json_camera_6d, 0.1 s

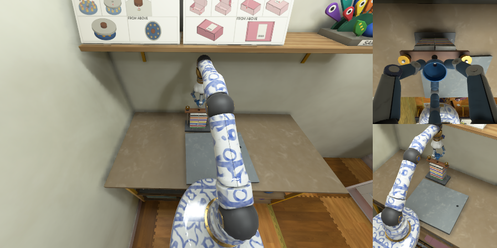R 89 -146 820, 0 65 76, 86 39 -34, 42, tips 0 -29 146, 25 14 146, -26 15 146. Base. Camera 776, 0 -66 -75
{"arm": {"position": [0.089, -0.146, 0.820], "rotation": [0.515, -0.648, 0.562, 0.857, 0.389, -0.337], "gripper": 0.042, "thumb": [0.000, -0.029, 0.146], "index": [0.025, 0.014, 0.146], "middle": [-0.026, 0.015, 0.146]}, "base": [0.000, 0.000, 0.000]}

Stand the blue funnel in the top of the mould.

{"arm": {"position": [0.088, -0.134, 0.833], "rotation": [0.515, -0.647, 0.562, 0.857, 0.389, -0.337], "gripper": 0.028, "thumb": [0.000, -0.024, 0.145], "index": [0.018, 0.011, 0.144], "middle": [-0.020, 0.012, 0.145]}, "base": [0.000, 0.000, 0.000]}
